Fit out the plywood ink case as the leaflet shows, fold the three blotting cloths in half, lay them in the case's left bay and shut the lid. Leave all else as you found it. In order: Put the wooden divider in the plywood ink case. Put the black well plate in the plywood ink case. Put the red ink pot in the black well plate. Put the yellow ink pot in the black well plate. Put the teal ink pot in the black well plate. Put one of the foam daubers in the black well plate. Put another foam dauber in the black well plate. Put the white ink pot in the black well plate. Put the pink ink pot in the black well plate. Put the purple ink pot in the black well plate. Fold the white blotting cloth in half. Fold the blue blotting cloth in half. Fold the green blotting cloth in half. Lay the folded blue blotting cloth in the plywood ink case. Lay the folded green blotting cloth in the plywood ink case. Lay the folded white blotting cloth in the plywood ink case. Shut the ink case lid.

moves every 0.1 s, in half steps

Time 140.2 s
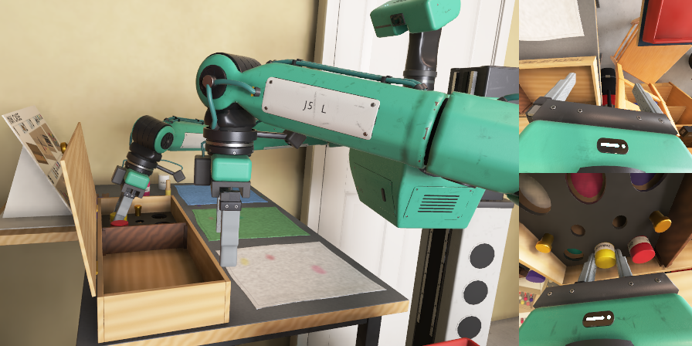C512 R422584471465593486536500407035e482541562 L490559383501600500514500401110e570517339

R501498504500500500510
R501498504500500500508
hold
hold
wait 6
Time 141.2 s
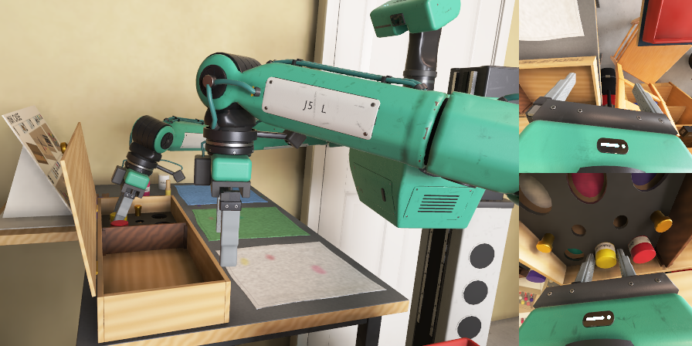C512 R422584471465593486536500407043e482541563 L490559383501600500514500401110e571517339

R501484502
R501470502
R503452503
R507444508
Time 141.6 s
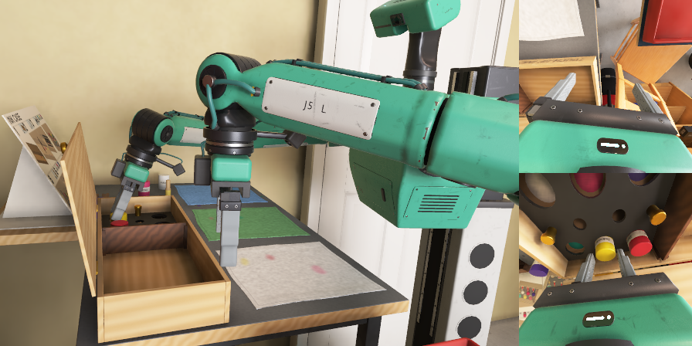C512 R422578471465593486536500407043e482539562 L490559383501600500514500401110e571517339

R510438524
R512440538
R510452556500506500500
R507468567500514500503e503482549
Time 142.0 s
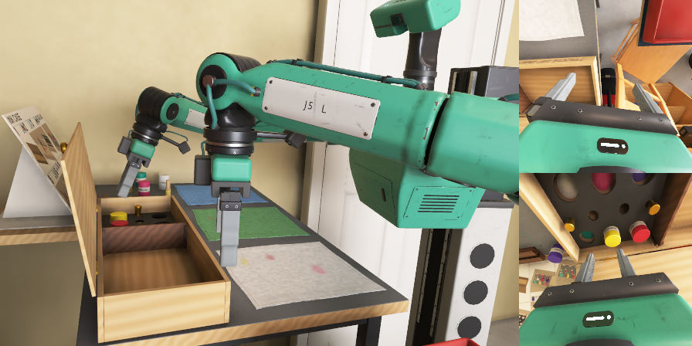C512 R424567478465593487534500406043e482534569 L490559383501600500514500401110e570517339

R497482577500522500500
R493492582500526500500
R489496583500530500500
R489498583500532500500
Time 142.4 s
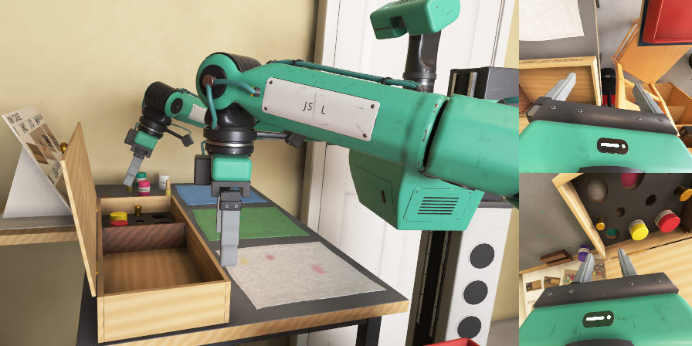C512 R422565494463593493517500401046e483533580 L490559383501600500514500401110e570518339

R487496584500532500500
R489496583500530500504
R490498585500530500500e514498542
R490498585502530499503e512492538
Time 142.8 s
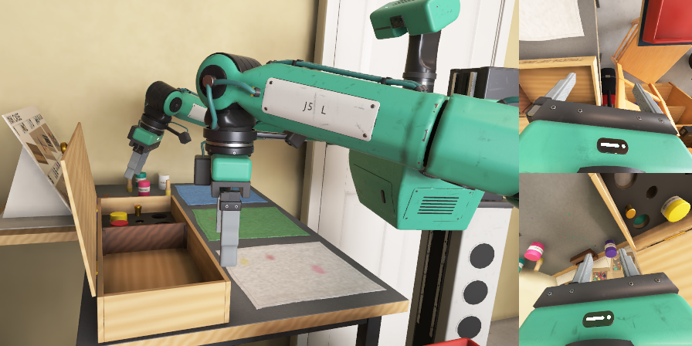C512 R419564512462593502494499400050e486533590 L490559383501600500514500401110e571517339

R490498585502530499500
R489500583500530500500
R489496581500530500500
R491496583500532500503
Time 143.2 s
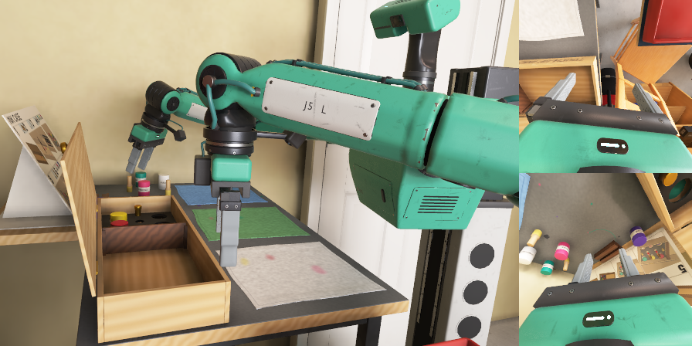C512 R416564529464593510472500404051e489533598 L490559383501600500514500401110e571517339

R491496583500532500500
R491498583500530500500e514492529
R491498583500530500500
R491496583501530502500
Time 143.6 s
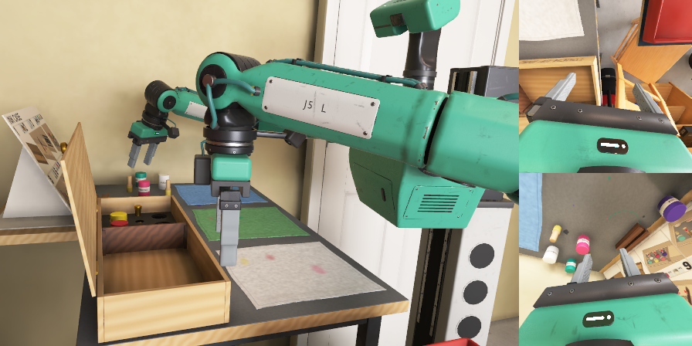C512 R414564546467593518451500413054e493531605 L490559383501600500514500401110e571517339

R489500583502528499500
R487500582502528499503
R483504579500526500500
R481504578500522500500
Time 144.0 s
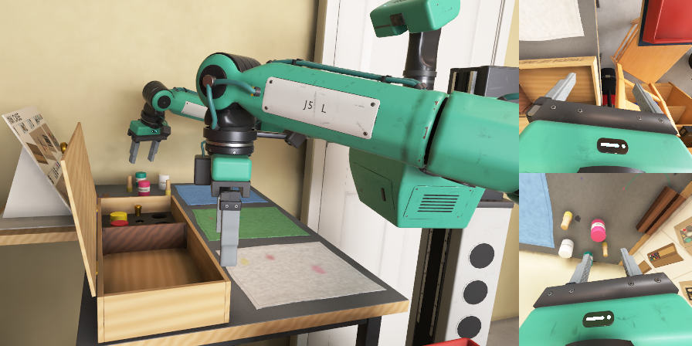C512 R410564563472593525435500424057e495532610 L490559383501600500514500401110e571517339

R480504580500522500500
R481504578501522502500e508494512
R481506578501522502500
R481506578501522502500
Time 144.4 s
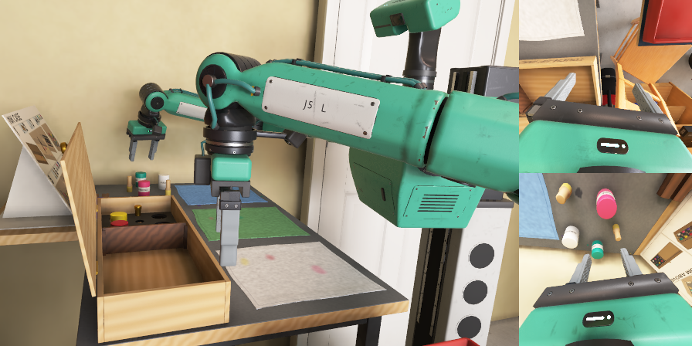C512 R406566579476593529423500436057e497531613 L490559383501600500514500401110e571517339

R481510578500522500500
R480514574500520500500
R483520558500512500500
R489524537501506502500
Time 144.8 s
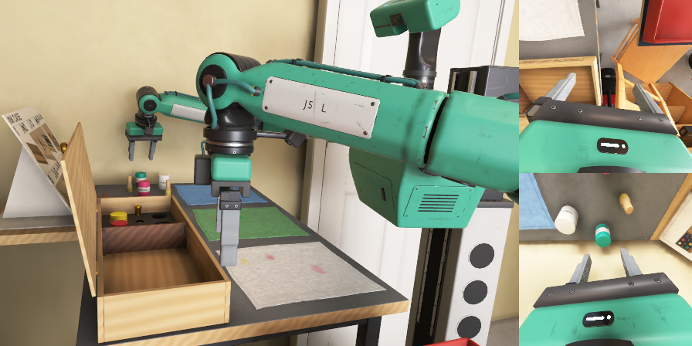C512 R401569594480593532415500447057e497532613 L490559383501600500514500401110e571517339

R494522521
R496518514
R500510506
hold
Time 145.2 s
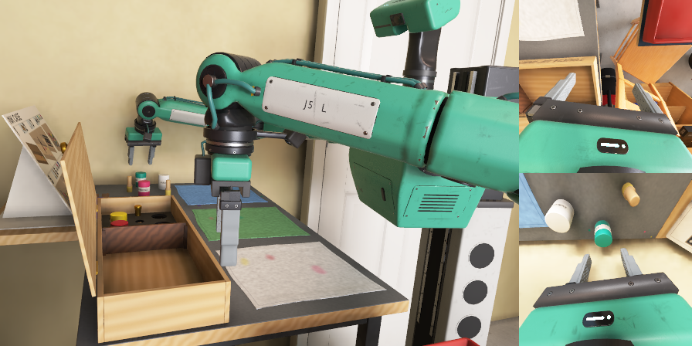C512 R400573598480593532415500448057e498534614 L490559383501600500514500401110e571517339

R503498501
hold
hold
R502504499
R502512499
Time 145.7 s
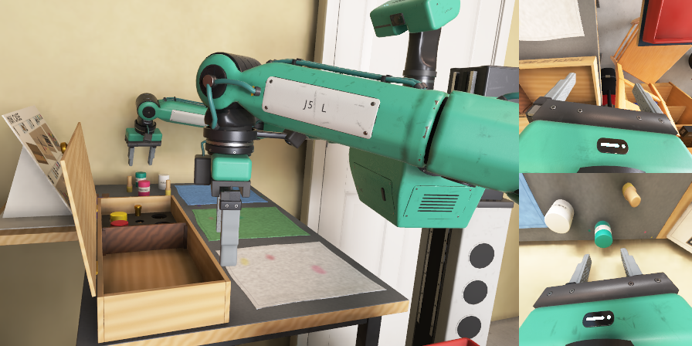C512 R400574598480593532415500447057e498534614 L490559383501600500514500401110e571517339

R501520497
R501524497500500500497e496506493
R501530497500500500497e496508493
R504532499e496514493
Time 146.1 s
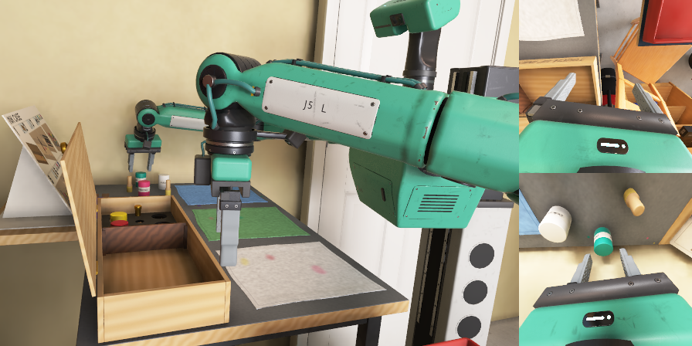C512 R399580597480593532415500448054e498536614 L490559383501600500514500401110e571517339

R504532499e498516494
R502526499e496510493
R502518499
R502510499
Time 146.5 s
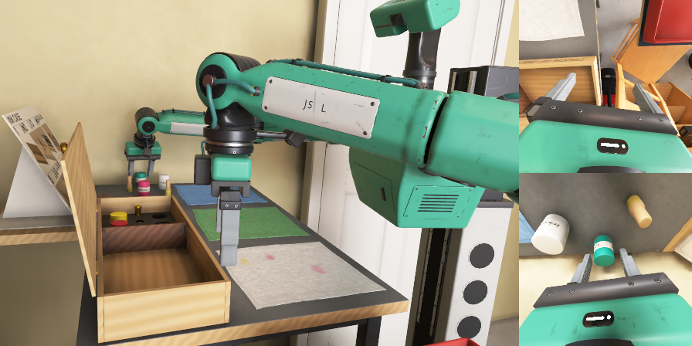C512 R400586597480593532415500448054e498538613 L490559383501600500514500401110e571517339

hold
R503500501
hold
hold
R502498499499500498477
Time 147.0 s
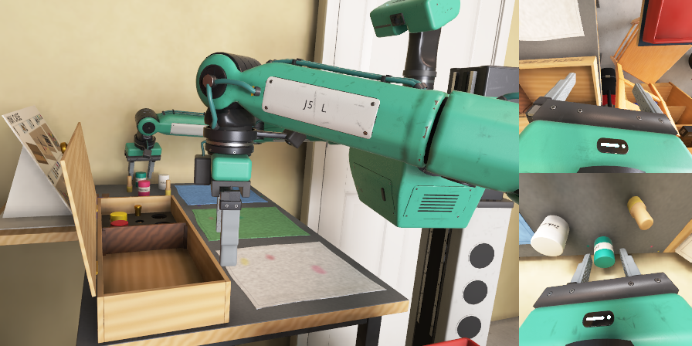C512 R400586597480593532415500448054e498539614 L490559383501600500514500401110e571517339

hold
R502498499500500500500
hold
hold
R503498501500500500494
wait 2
R502486499
